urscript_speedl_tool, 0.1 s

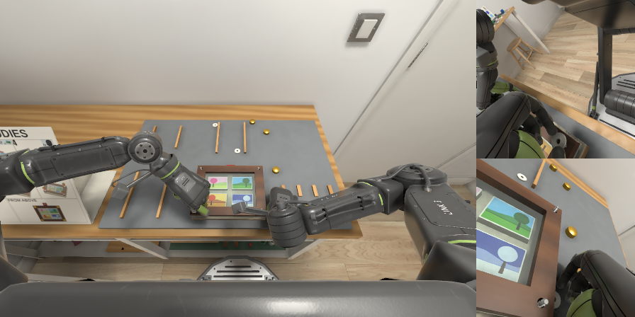R 108 559 206, 0 100 -1, 27 1 96, 18, tips 17 24 107, 17 70 107, 6 43 74, -10 40 66, -21 39 60. L -120 505 190, 0 100 -1, -86 0 51, 7, tips 17 -30 107, 18 -61 108, 6 -45 64, -10 -42 57, -22 -41 52. Base. Head 0 54. Camera 571, 0 81 59, 100 0 0

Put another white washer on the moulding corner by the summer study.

speedl(in_tool([0.000, 0.002, 0.010, 0.00, 0.00, 0.00]), a=5) # right
rq_move(224) # right
set_thumb([0.000, 0.000, 0.000]) # right
set_index([0.000, 0.000, 0.000]) # right
set_middle([0.000, 0.000, 0.000]) # right
set_ring([0.000, 0.000, 0.000]) # right
set_little([0.000, 0.000, 0.000]) # right
speedl(in_tool([-0.005, -0.007, 0.024, 0.00, 0.00, 0.00]), a=5) # left
rq_move(255) # left
set_thumb([0.000, 0.000, 0.000]) # left
set_index([0.000, 0.000, 0.000]) # left
set_middle([0.000, 0.000, 0.000]) # left
set_ring([0.000, 0.000, 0.000]) # left
set_little([0.000, 0.000, 0.000]) # left
set_base([0.000, 0.000, 0.00])
set_head([0.00, 0.00])
